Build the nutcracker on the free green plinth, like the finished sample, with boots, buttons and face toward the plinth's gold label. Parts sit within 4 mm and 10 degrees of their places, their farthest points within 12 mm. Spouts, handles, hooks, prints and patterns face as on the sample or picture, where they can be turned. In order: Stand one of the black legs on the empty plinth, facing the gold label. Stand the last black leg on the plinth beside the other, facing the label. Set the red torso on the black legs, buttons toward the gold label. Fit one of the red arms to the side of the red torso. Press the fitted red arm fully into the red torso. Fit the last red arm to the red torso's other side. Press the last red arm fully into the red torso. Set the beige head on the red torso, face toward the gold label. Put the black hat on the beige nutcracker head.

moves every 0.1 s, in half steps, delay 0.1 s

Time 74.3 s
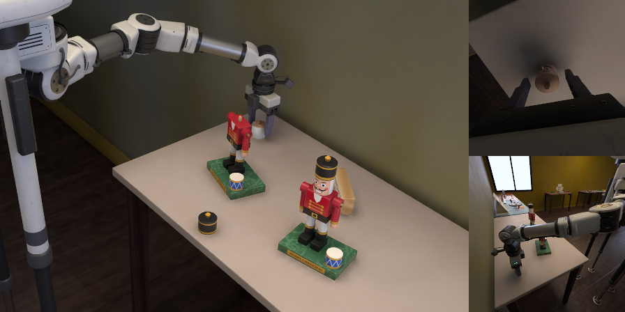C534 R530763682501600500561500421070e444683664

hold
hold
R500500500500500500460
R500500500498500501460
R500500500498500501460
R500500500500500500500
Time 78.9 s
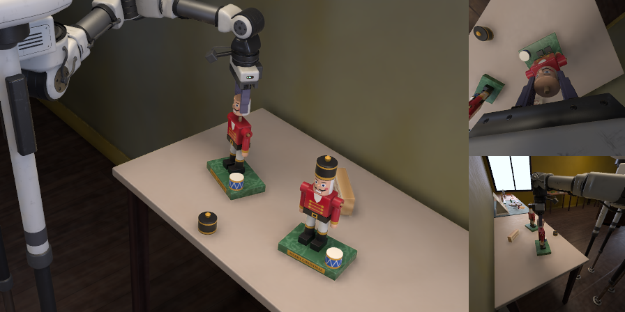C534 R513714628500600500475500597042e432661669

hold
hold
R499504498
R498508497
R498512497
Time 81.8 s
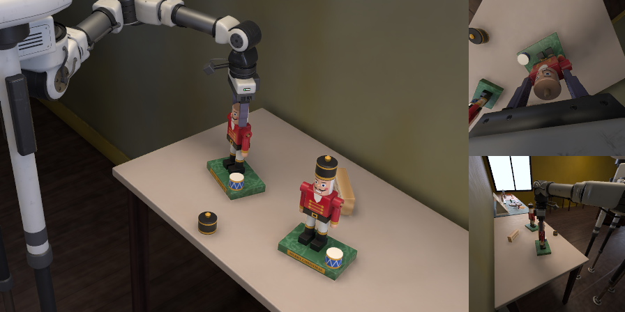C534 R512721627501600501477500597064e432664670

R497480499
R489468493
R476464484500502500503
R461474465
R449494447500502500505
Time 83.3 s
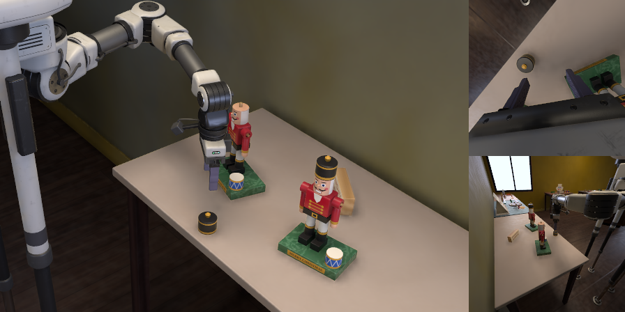C534 R496743582500600500481500598073e451673659

R499540447
R498524466
R500510484
hold
hold
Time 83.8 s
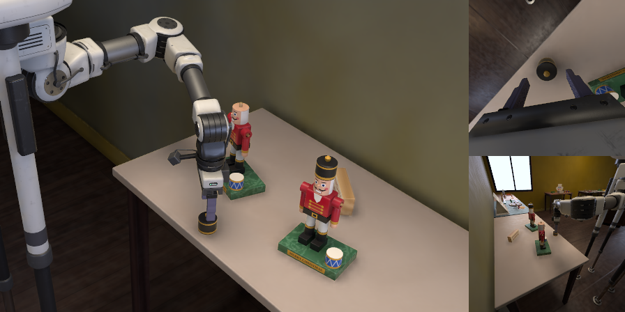C534 R495753569500600500482500598073e461678651

hold
R498512501
R498528501
R498548501498502501500
R497558499
R497550499
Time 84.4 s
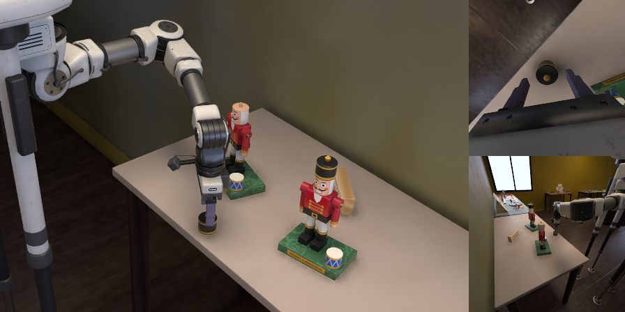C534 R495758569500600500482500598073e461681651

R500532500
R500514500
hold
R500500500
R500500500500500500460
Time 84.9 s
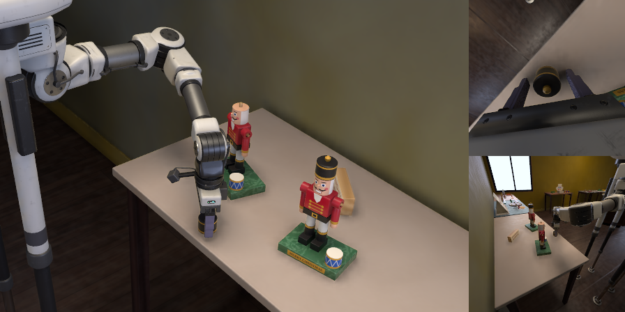C534 R495766569500600500483500598073e461685650

R500500500500500500460
R500500500500500500460
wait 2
R500500500500500500460
R500500500500500500460
R500500500500500500490
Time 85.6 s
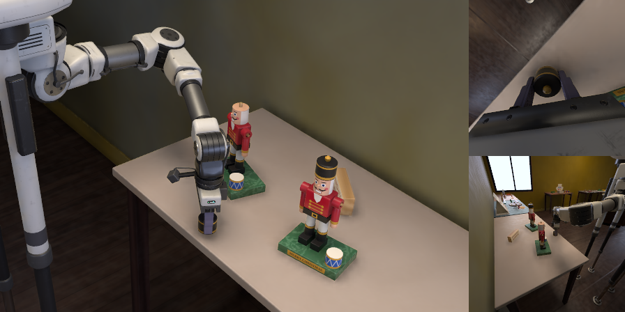C534 R495766569500600500483500598046e461685650

R500500500500500500490
R500500500500500500490
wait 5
R502488503
R502474508
R505450520e486476515
R509430534e476462526
R515406549e467450534
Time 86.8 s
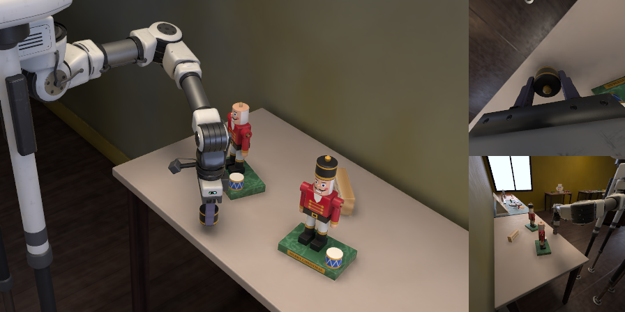C534 R496758572500600500483500598046e459682652

R517394560
R518388564
R519388566
R522388571502498499500
R522392575
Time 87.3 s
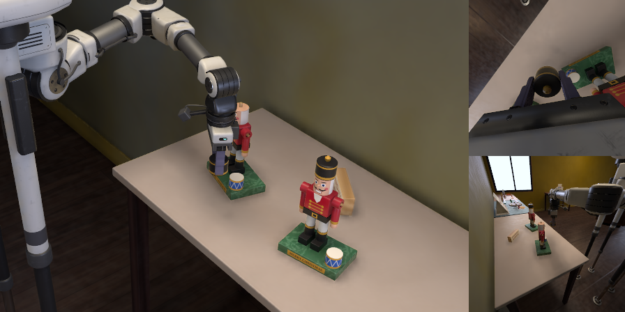C534 R500730588500600499483501598046e448667661

R522396580
R524404583
R528420593
R529438599
R529466595
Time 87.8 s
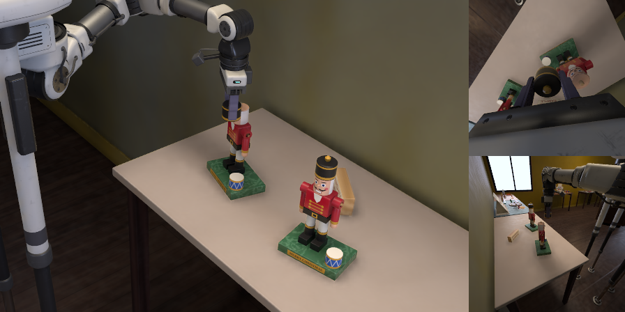C534 R507705611500600500482500598046e437656666

R528490581
R522508559
R513514537
R505510516
hold
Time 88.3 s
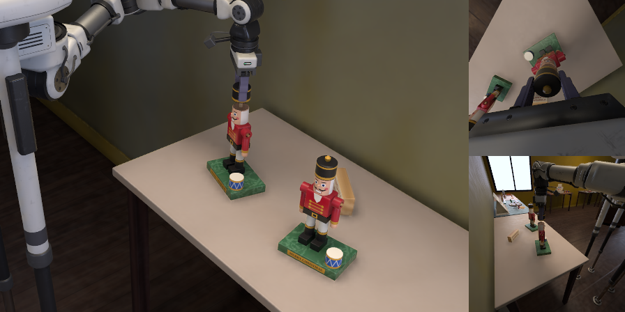C534 R512704627500600500482500598046e432657668

R500500500
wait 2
R502502499
R502506499
R500510500
R498512501
R500512500501500502500
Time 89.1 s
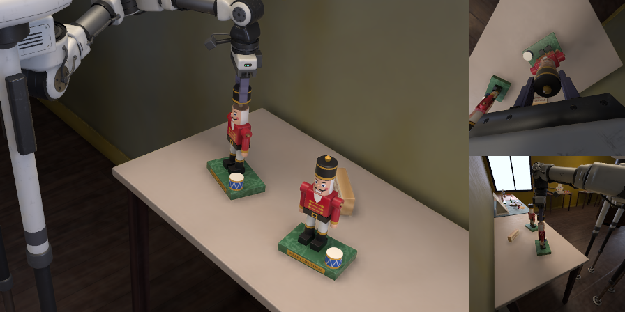C534 R512705627501600500482500598046e432658668

R500512500
R500510500
R500506500
R500504500
R500502500
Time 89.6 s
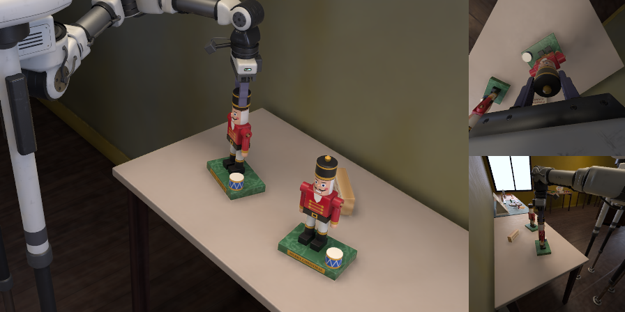C534 R512708627500600501482499598046e432659669

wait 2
R500510500
R500518500
R500524500
R500526500
R500522500
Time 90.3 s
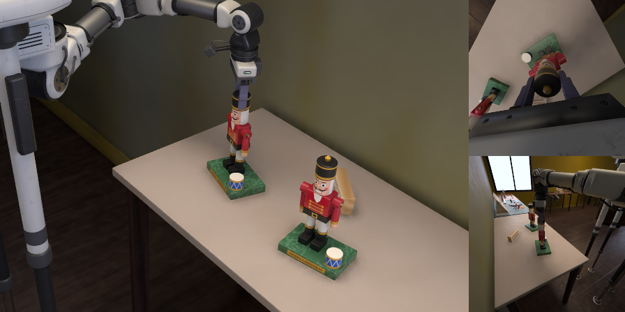C534 R512710627500600501482500598046e432660669

hold
R501520502499500503500
hold
hold
R500510500500500500500
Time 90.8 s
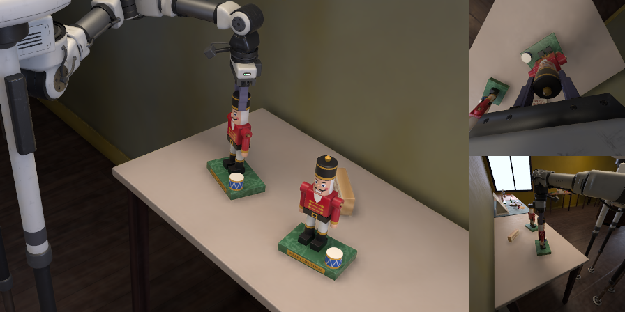C534 R512711627500600500482500598046e432660669

R500504500500500500522
hold
hold
hold
hold
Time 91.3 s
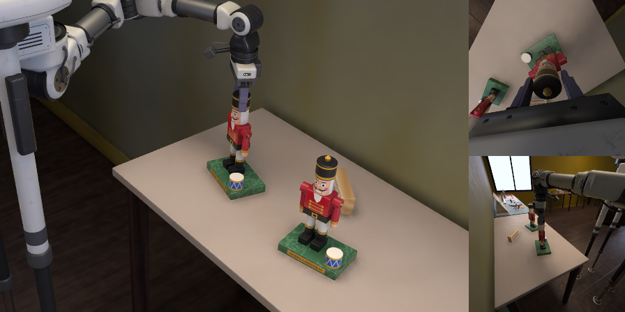C534 R512711627500600500482500598062e432660669

hold
R500498500
hold
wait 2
R500492500
R500482500500500500503
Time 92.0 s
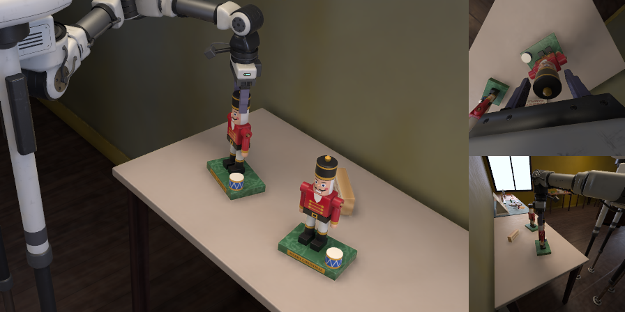C534 R512711627500600500482500598068e432660669

R499464498
R494450494500500500512
R482440485
R469438476500500500514
R459444466
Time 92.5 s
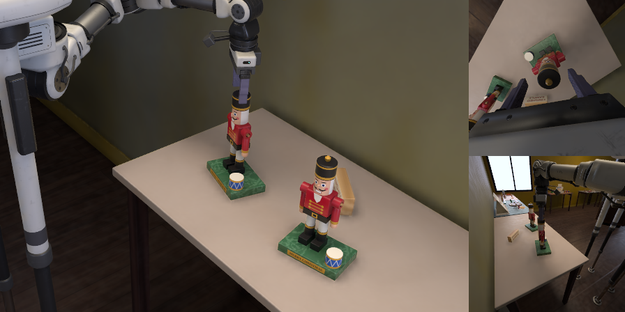C534 R510701626500600500482500598080e432655668

R457454463500500500506
R464470468
R476482479
R488492491
hold
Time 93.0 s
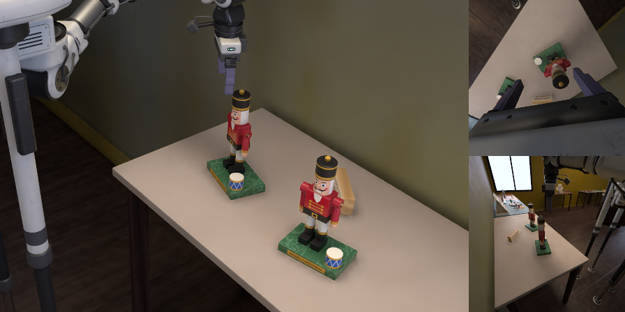C534 R501690618501600501482499598100e428649668

hold
hold
hold
hold
hold
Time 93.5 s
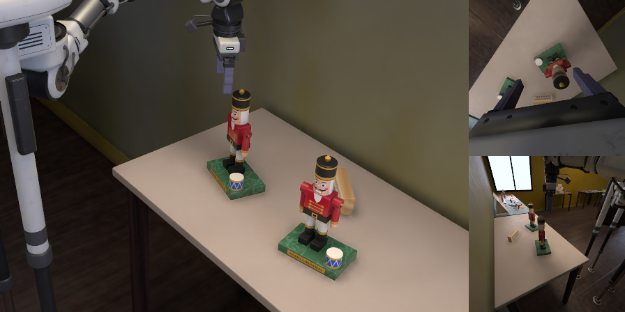C534 R500690617500600500482500598100e428649668

hold
hold
hold
hold
hold
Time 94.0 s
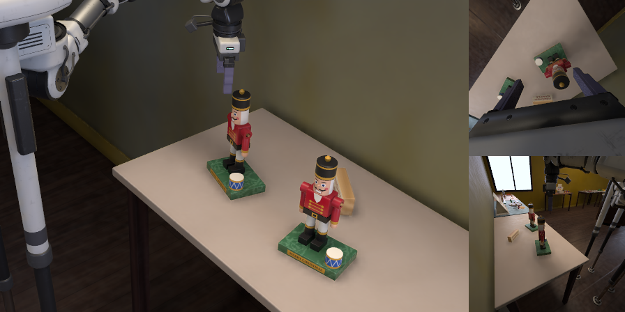C534 R500690617500600500482500598100e428649668

done
